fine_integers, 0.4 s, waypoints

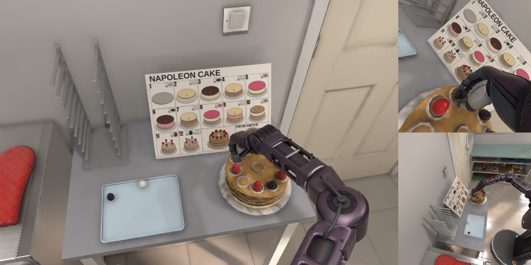R 633 -182 924, 0 0 -100, 90 44 0, 17, tips 11 23 105, 20 53 106, 5 52 105, -8 35 51, -18 34 46. Base. Camera 43 -89 1721, 65 3 -76, 3 -100 -1
63348,-18186,92410,-16568,-26690,37,1708,1141,2268,10494,1976,5256,10571,479,5215,10500,-818,3490,5118,-1810,3393,4608,0,0,0

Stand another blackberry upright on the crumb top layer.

63363,-18239,91907,-16745,-26567,51,1997,1110,2054,10496,1961,5470,10580,479,5428,10519,-828,3410,5100,-1790,3394,4604,-1,-20,1
